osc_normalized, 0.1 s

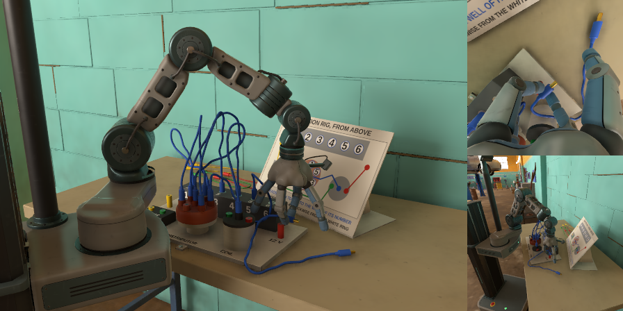R 499 14 64, -3 3 -100, -84 -54 1, 9, tips 0 -14 156, 97 0 156, 0 14 157, -97 0 156. Base. Camera -78 -905 529, 41 87 -27, 90 -43 -2

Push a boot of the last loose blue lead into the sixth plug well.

[0.001, 0.000, -0.026, -0.005, -0.013, 0.000, 1.00, 0.000, 0.000, 0.000, 0.000, 0.000, 0.000, 0.000, 0.000, 0.000, 0.000, 0.000, 0.000, 0.000, 0.000, 0.000]
